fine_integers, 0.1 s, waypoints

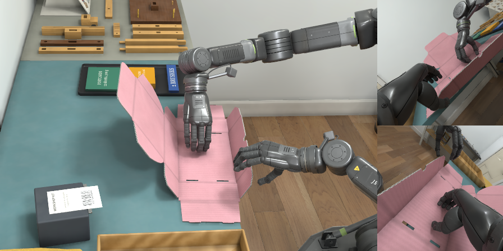R 611 -46 798, 0 -1 -100, -1 100 -1, 45, tips 15 17 125, 21 77 125, 4 77 125, -12 78 122, -27 80 109. L 522 162 848, 52 -22 -83, -75 34 -56, 57, tips 15 -11 124, 21 -83 126, 4 -83 125, -12 -84 121, -28 -86 109. Base. Camera 868 1265 1722, -14 -82 -55, -99 13 5
61100,-4560,79756,-177,31368,-97,4517,1451,1678,12478,2120,7651,12499,400,7739,12514,-1207,7801,12175,-2720,7988,10897,52165,16208,84781,-14779,22892,-6930,5691,1514,-1115,12394,2090,-8289,12561,397,-8324,12524,-1241,-8367,12148,-2753,-8562,10925,0,0,0

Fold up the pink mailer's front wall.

61076,-4678,79893,0,31428,44,4425,1696,1733,12519,2071,7704,12562,424,7737,12506,-1212,7945,12170,-2727,7969,10899,52397,12644,84778,-16427,21952,-4664,5715,1528,-1084,12396,2145,-8261,12549,401,-8299,12546,-1243,-8314,12147,-2766,-8573,10899,74,44,0
